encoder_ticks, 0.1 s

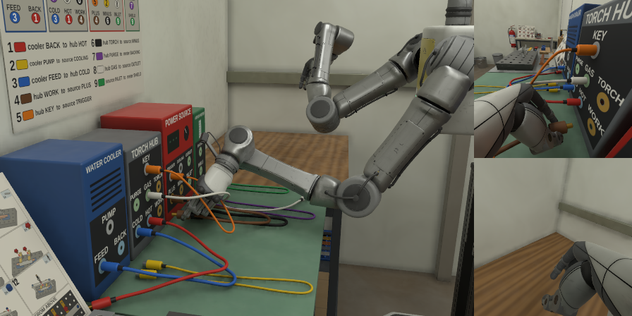R joints 57 -5 49 131 -42 -116 6, 504 -442 293, 37 21 -91, 43 -90 -3, 18, tips 15 27 134, 16 75 136, 7 47 80, -11 43 71. L joints 28 8 -6 82 -35 -92 122, 707 381 60, 58 13 -80, 24 -97 2, 6, tips 16 -34 134, 18 -66 136, 7 -49 67, -11 -47 60. Torso joints 740. Base. Camera 330 1410 507, 22 -94 -27, -97 -23 0
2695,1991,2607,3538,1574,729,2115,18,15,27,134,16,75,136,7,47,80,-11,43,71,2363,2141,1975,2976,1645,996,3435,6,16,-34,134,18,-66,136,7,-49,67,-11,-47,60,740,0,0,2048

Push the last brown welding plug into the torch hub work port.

2695,1991,2607,3538,1575,730,2116,18,15,27,134,16,76,136,7,47,80,-11,43,71,2344,2181,1952,3032,1715,1020,3364,0,19,-59,125,21,-40,126,7,-48,68,-11,-46,60,740,0,0,2048
